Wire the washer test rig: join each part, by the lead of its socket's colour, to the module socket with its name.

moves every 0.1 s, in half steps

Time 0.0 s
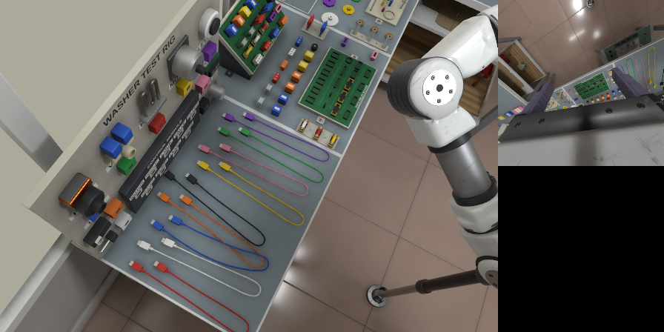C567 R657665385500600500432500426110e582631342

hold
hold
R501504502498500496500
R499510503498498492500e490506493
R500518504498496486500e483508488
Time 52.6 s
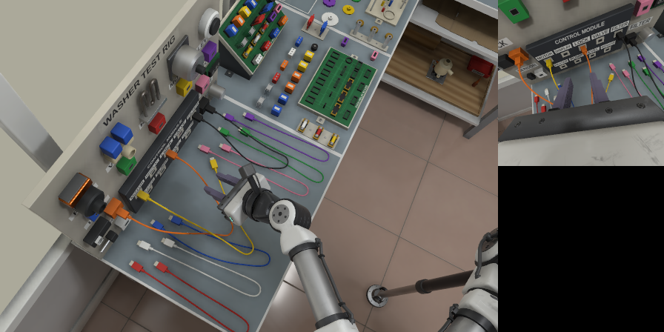C567 R502722333435557551561500579033e572667222

R589528558499522498500e493530503
R570550565499522498500
R548560559500520500500
R530556546500514500500
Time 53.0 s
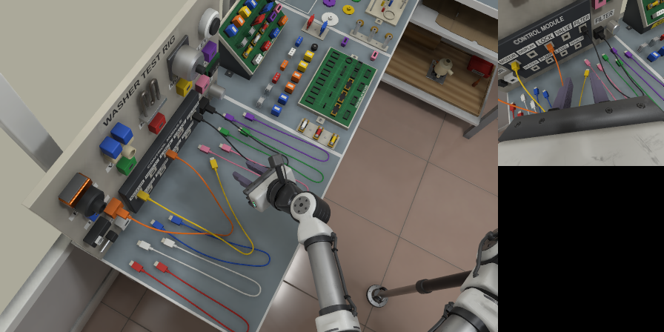C567 R517730345444557560572499569033e569675224

R517536527500508500500
R508514512
hold
hold
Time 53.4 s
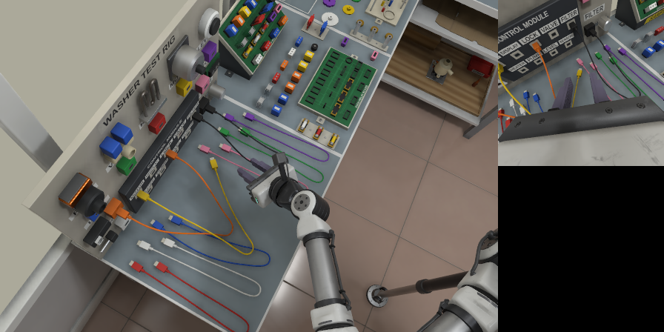C567 R519735348446557562575499566033e568680226

hold
R482520513500502500497
R464542528500504500500
R454562539499506498500
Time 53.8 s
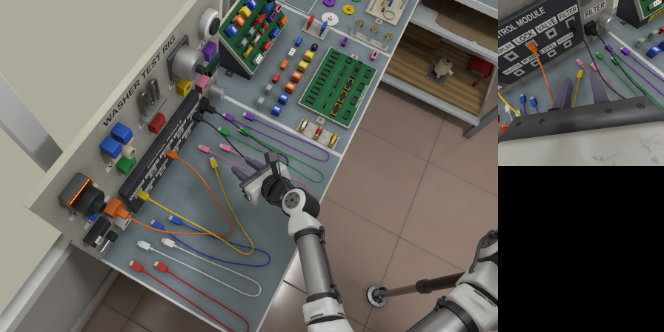C567 R515740352447557563576499565030e565682230

R451570541500506500500
R452576538
R454580535e483562548
R457582531e487564548
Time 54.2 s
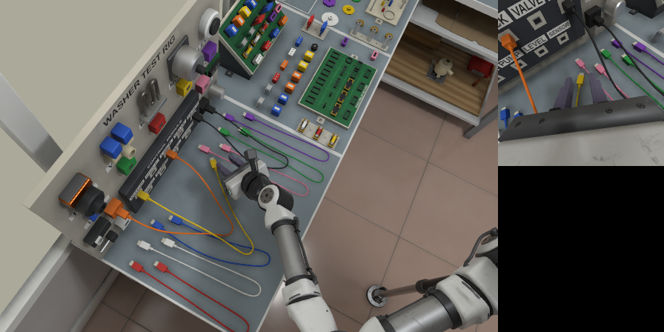C567 R505756360449557564578499563030e560691240

R460578528e491558546
R470562521e494544538
R480548514e497532528
R486536509e500524520
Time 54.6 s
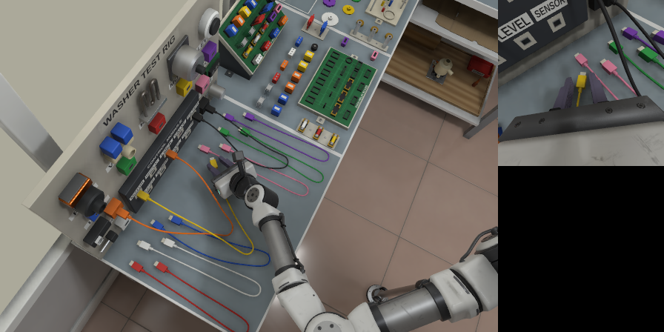C567 R498769364448557564577499563030e559701248

R492526506e501520513
R496516502e503512505
Re501504502
hold
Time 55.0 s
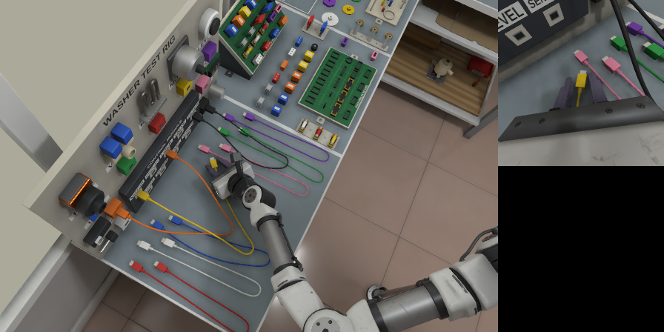C567 R498771365448557564577499563030e559703250

hold
R500500500500500500470
hold
hold
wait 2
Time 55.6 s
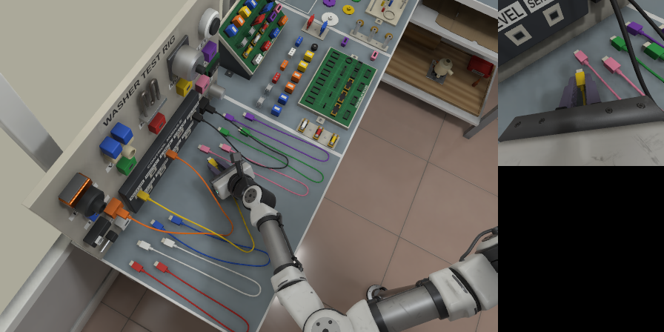C567 R498771365448557564577499563016e559703250

hold
R505484497
R515456491
R520428486500496500500e501460469
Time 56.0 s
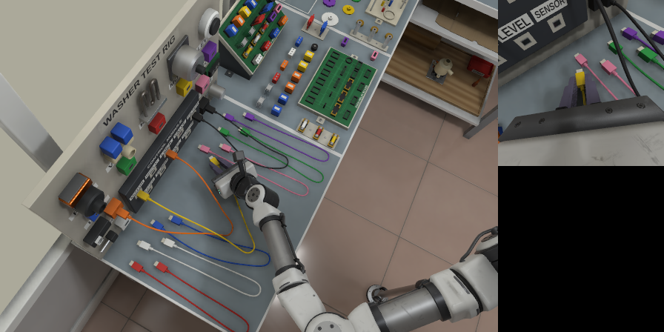C567 R500766363448557564577499564016e559701248

R517410485499488498500e500458471
R510400493499482498500
R504396503500480500500
R498398514501480502500
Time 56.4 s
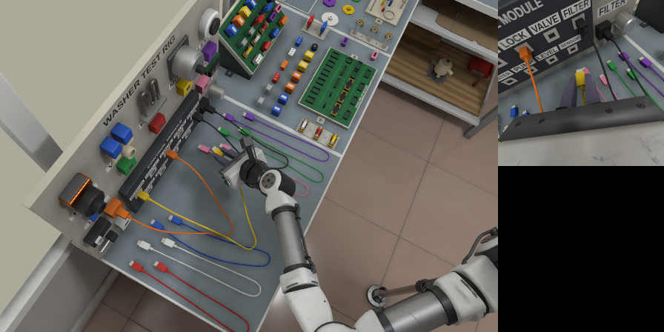C567 R502745362441558557569499573016e558691244

R492400526500480500500
R487402533500480500500
R486402535498480501500
R486402535498480501500
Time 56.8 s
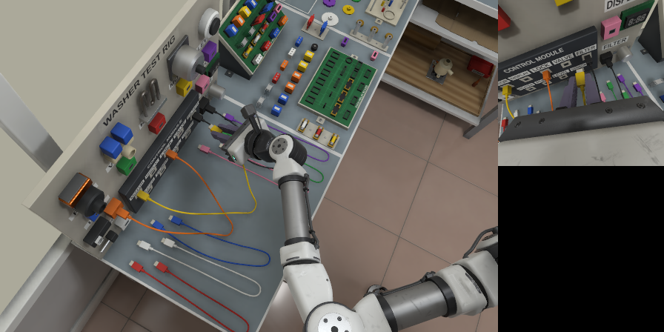C567 R500724369433558547558500582016e553681252

R484402536500480500500
R478410539500480500500
R466420540501482502500
R459442539501488502500
